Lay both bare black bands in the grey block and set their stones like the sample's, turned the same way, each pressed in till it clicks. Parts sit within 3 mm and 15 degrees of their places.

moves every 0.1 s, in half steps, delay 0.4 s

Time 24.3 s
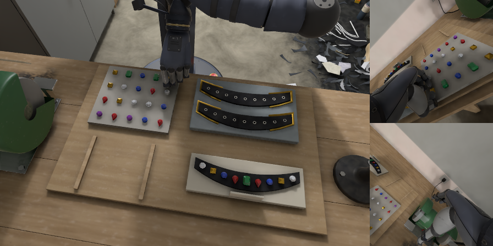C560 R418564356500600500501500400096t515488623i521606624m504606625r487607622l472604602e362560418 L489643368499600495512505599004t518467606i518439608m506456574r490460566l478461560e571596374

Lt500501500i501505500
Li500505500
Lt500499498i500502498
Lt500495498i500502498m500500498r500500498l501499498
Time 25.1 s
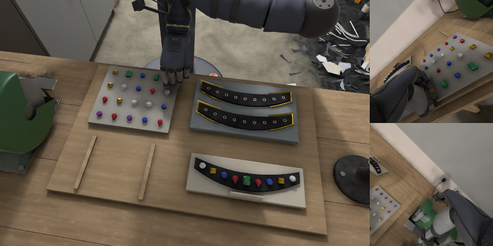C560 R418564356500600500501500400096t515488623i521606624m504606625r487607622l472604602e362560418 L489643368499600495512505599001t517466606i518443608m506456574r490460566l478461559e571596374

L535454483m500500497r500500497l500500498e539464509
L563464468
L585480455502498500500m500500497r500499497l501499498
L596492450
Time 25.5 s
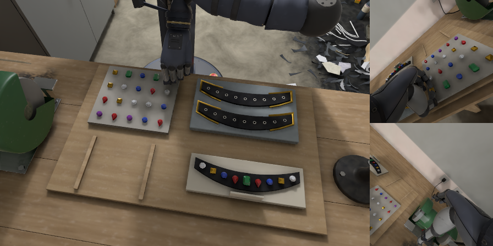C560 R418564356500600500501500400096t515488623i521606624m504606625r487607622l472604602e362560418 L490639367499600495512505599001t518466607i519443608m507456569r490460562l479460556e573593374

L598496449m500500497r500499498l500499498
L598500451e586484568
L596500450m500499498r500499498l500499498
L596498448
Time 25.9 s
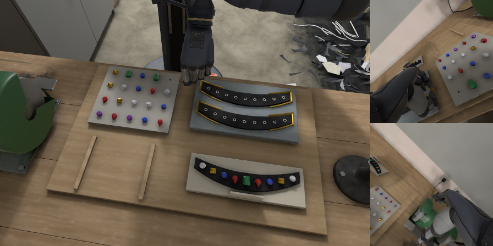C560 R418564356500600500501500400096t515488623i521606624m504606625r487607622l472604602e362560418 L507633358499600496512504599001t517466607i518443608m507456566r490459559l479459553e592588383

L596500448
L596500448m500499499r499499499
L594500450500498498500
L583504457e527488540
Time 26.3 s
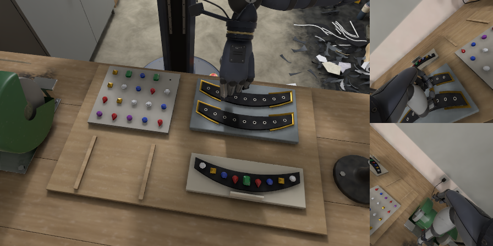C560 R418564356500600500501500400096t515488623i521606624m504606625r487607622l472604602e362560417 L529633346499600496512504599001t517466607i518443608m507456564r490458557l479458551e610586399

L565508466500500500500e516492528
L541510479
L522514489
L509508495
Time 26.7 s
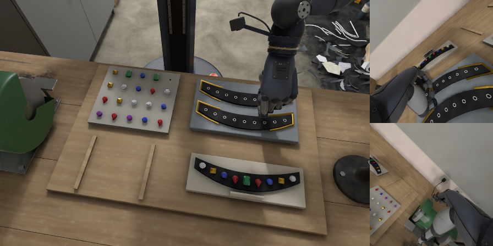C560 R418564356500600500501500400096t515488623i521606624m504606625r487607622l472604602e362560418 L549634336500600496511504599002t517466607i518443608m507455563r490458556l478458551e618585410

hold
L500500500
hold
hold
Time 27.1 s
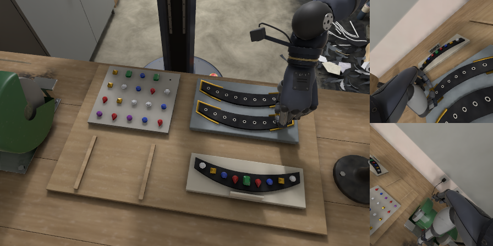C560 R418564356500600500501500400096t515488623i521606624m504606625r487607622l472604602e362560418 L556636333500600496511504599002t517466607i518443608m507455563r490458556l478458551e619585413

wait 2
L498510500500502500500
L498520500
L498520500502502500500
L500516500
L500512500
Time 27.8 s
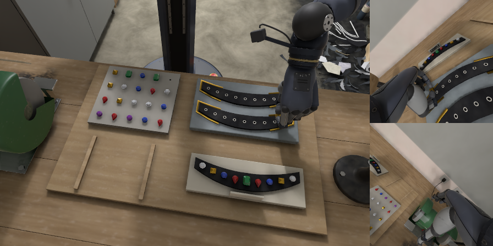C560 R418564356500600500501500400096t515488623i521606624m504606625r487607622l472604602e362560418 L556637332500600496512504599002t517466607i518443608m507455563r490458556l478458551e619585413

L500510500
hold
hold
hold
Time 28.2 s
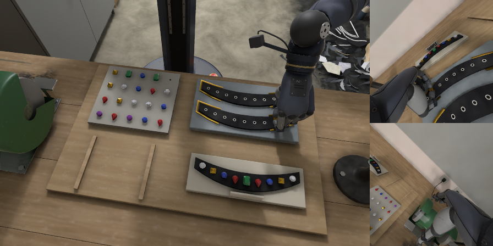C560 R418564356500600500501500400096t515488623i521606624m504606625r487607622l472604602e362560418 L555641332500600497513503599002t517466607i518443608m507455563r490458556l478458551e619587412

L500510500t501489495i502510494m500501501r500500501l500500501
L500518502t502484491i503515490
L502524502500500500500t502482491i503516490r500499500
L502528502l500500499
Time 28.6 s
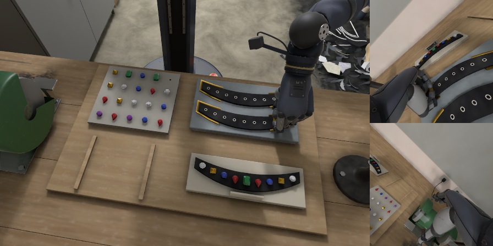C560 R418564356500600500501500400096t515488623i521606624m504606625r487607622l472604602e362560418 L555641332500600497513503599002t517466606i518443608m507455563r490458556l478458551e619587412

Lt502482491m500499499
L500526500
hold
hold
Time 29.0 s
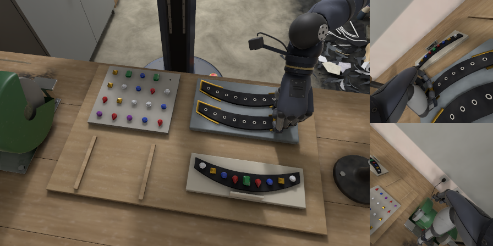C560 R418563356500600500501500400096t515488623i521606624m504606625r487607622l472604602e362560418 L555642332499600495513505599001t518466606i519443607m507456563r490457557l478458552e619587413

L500514502
L500504502t501487494i501513493
L498502500t500496498i500505498
Lt500501500i500499500
Lt500503501i499497500
Lt500504500i499496500
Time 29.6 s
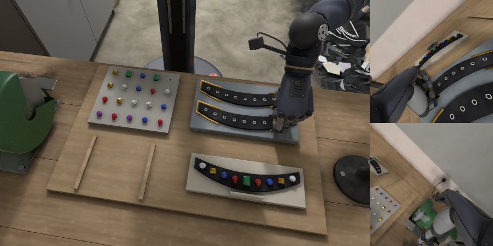C560 R418564356500600500501500400096t515488623i521606624m504606625r487607622l472604602e362560418 L555642332499600496513504599001t518465606i520443608m507455563r490457556l478458551e619587413

L500502500
Lt500500499i499497500m500501504r500501502l500501501
Lt500499500i499498500m500501506r500502506l501502505
L500498500m500500506r500501504l501501504
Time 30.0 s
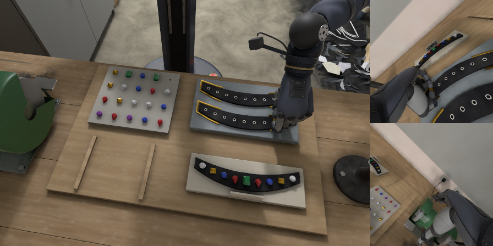C560 R418564356500600500501500400096t515488623i521606624m504606625r487607622l472604602e362560418 L555642332499600497513503599004t518467606i520442608m507455563r490457556l478458551e619588412

L500490500i499499500m500500506r500503504l501502504
L498478502m500501505r500502504l501502503
L483466510m500501504
L461460519t500502500i499498500l500500502
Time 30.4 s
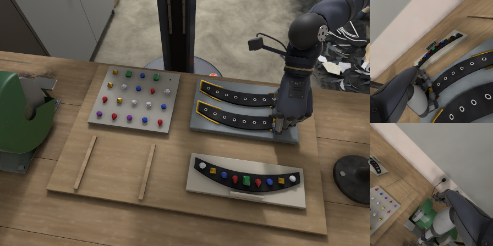C560 R418564356500600500501500400096t515488623i521606624m504606625r487607622l472604602e362560418 L555642332500600497513503599006t517469606i519438608m507456567r490459560l478460554e619588412

L435470532500502500500r500499502e484490472
L414484541498502500500e473496458
L405496546l500499501e463502447
L405500548e457506442
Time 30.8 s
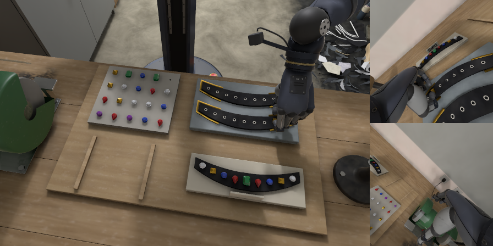C560 R418564356500600500501500400096t515488623i521606624m504606625r487607622l472604602e362560418 L552636334499600497513504599006t517469606i518437608m507456573r490461564l479462558e618586411

L405500548500502500500e446506436
L405500548e440508435
L405500546e427508431
L403500547498502502500e418508434
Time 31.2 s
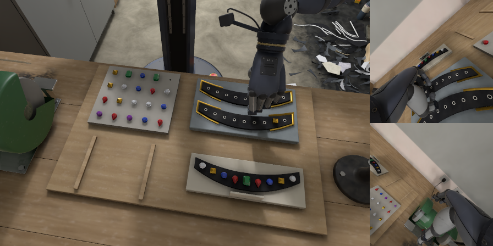C560 R418564356500600500501500400096t515488623i521606624m504606625r487607622l472604602e362560418 L534633343500600496513504599009t517470606i517435608m507456574r490460566l478461559e611586400

L405500548e412506438
L405498546
L405502548
L407502546
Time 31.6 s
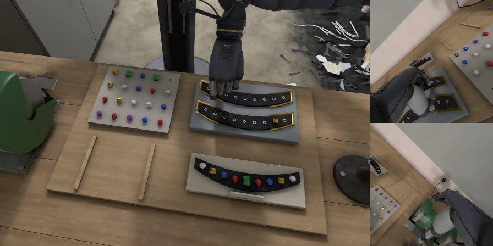C560 R418564356500600500501500400096t515488623i521606624m504606625r487607622l472604602e362560418 L512633353499600495514505599009t518470606i517435608m507456574r490460566l478461559e595588385

L420506540498502500500
L437510532
L463516519e453506492
L485516508
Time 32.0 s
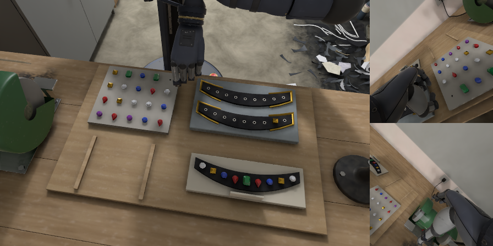C560 R418564356500600500501500400096t515488623i521606624m504606625r487607622l472604602e362560417 L491633364499600494515506599009t518470606i517435608m507456574r490460566l478461559e572590373

L496510501
L498504502
hold
hold
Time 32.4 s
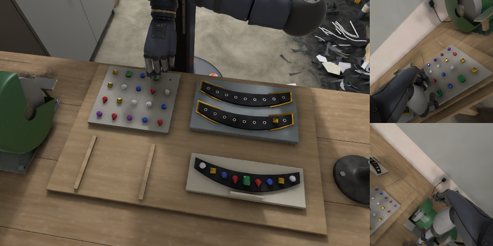C560 R418564356500600500501500400096t515488623i521606624m504606625r487607622l472604602e362560418 L479636370499600493516507599009t518470606i517435608m507456574r490460566l478461559e560592371

hold
hold
L502512500500504500500
L502526498500508500500
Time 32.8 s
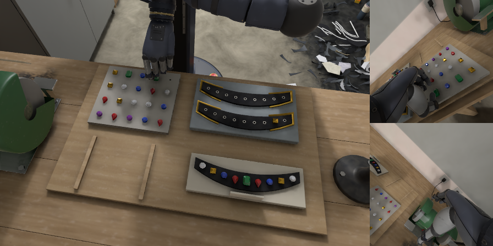C560 R418564356500600500501500400096t515488623i521606624m504606625r487607622l472604602e362560418 L479637370499600493516507599009t518470606i517435608m507456574r490460566l478461559e560592371

L502528498
L502522500
L500516500
L500510500
hold
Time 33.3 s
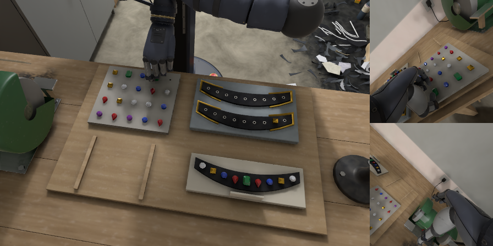C560 R418564356500600500501500400096t515488623i521606624m504606625r487607622l472604602e362560418 L479640370499600493519507598009t518470606i517435608m507456574r490460566l478461559e561593371

hold
Lt500496500i501504500
Lt500495500i501505500
Li501505500
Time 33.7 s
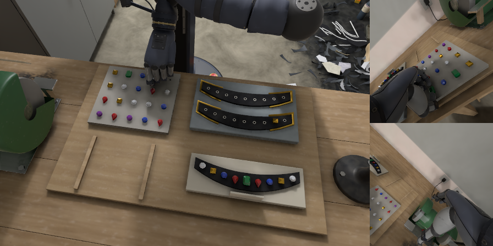C560 R418564356500600500501500400096t515488623i521606624m504606625r487607622l472604602e362560418 L479643370499600493519507598009t518470606i517435608m507456574r490460566l478461559e562596372

Lt500499499i500502499
Lt501497498i501504497m500500498r500500498l501500498
Lt501495497i501506496m500500497r500500497
Lm500500497r500500497l501499497
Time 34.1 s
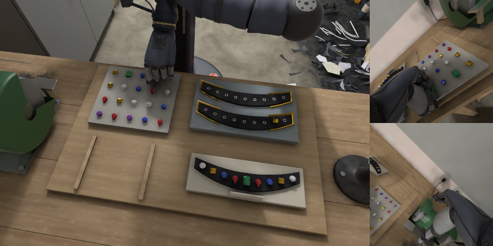C560 R418564356500600500501500400096t515488623i521606624m504606625r487607622l472604602e362560418 L479643370499600493519507598007t517469607i518437609m507456574r490460566l478461559e562596372

L500492500t501493497m500500497r500500497
L502480498m500500497r500500497l500500498
L511464493m500500497r500500497l500500498
L526456483e530466502
L551462469m500500497r500499497l500499498
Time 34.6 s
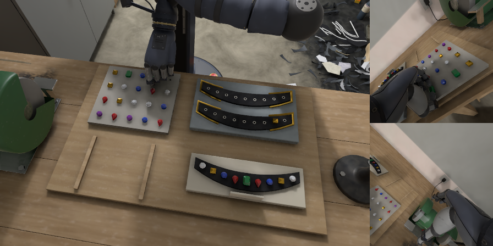C560 R418564356500600500501500400096t515488623i521606624m504606625r487607622l472604602e362560418 L479643370499600493519507598007t518469606i518438608m507456571r490460563l479460557e562595372

L573476455502498500500
L584488447m500500497r500499497l500499498
L586496443
L586500445e592486549
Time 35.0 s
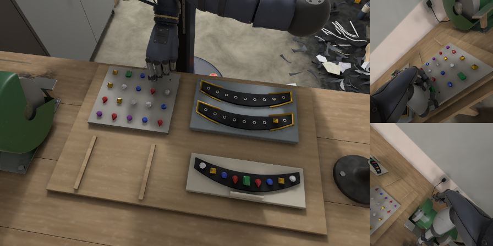C560 R418564356500600500501500400096t515488623i521606624m504606625r487607622l472604602e362560418 L482636368499600493519507598007t518469607i518438608m507456567r490460560l479460554e565591372

L586500445500498500500t500493497i501506498m500499499r500499499l500499499
L586500445
L586500445
L586502445
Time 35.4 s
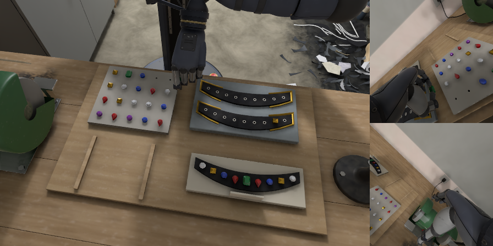C560 R418564356500600500501500400096t515488623i521606624m504606625r487607622l472604602e362560418 L502633355498600494518506598007t518469607i518438608m507456564r490459557l478459552e591587382

L582502449500498500500e546490547
L570504457
L555508465
L535514479
